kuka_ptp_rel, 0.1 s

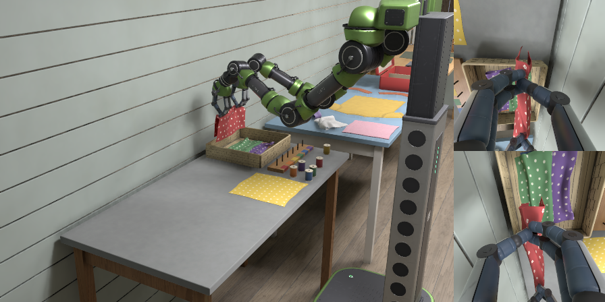R joints -14 41 79 -11 -73 -168, 757 -83 248, 13 0 -99, -99 0 -13, 0, tips 0 -4 140, 12 7 143, -12 4 145. L joints -13 40 79 -10 -73 -168, 757 85 249, 14 0 -99, 99 0 14, 0, tips 0 -10 138, 12 -14 145, -12 -10 144. Torso joints 645. Base. Camera -451 1993 897, 49 -80 -35, -85 -52 -1

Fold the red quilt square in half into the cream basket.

R: PTP_REL {A1 0.02, A2 0.01, A3 -0.05, A4 0.03, A5 0.03, A6 -0.01}
L: PTP_REL {A1 -0.02, A2 0.03, A3 -0.08, A4 -0.02, A5 0.03, A6 0.02}
SET_base({forward 0.5, left -22.2, turn_left -0.01})
